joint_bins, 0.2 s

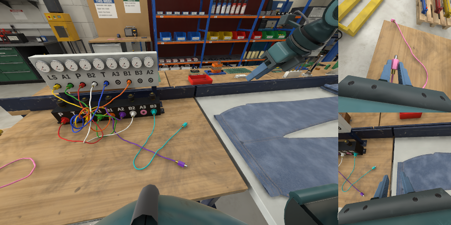R joints 117 78 -85 107 96 -88 16, 459 -372 301, 51 13 -85, 25 -97 1, 32. L joints 90 103 -95 124 55 -98 111, 286 567 95, 0 56 -83, 100 2 2, 18. Torso joints 336. Base. Camera 114 -13 455, 77 -11 -63, -15 -99 0

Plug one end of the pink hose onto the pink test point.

128 128 128 128 128 128 128 75 125 113 133 150 134 124 131 1 128 128 128 128
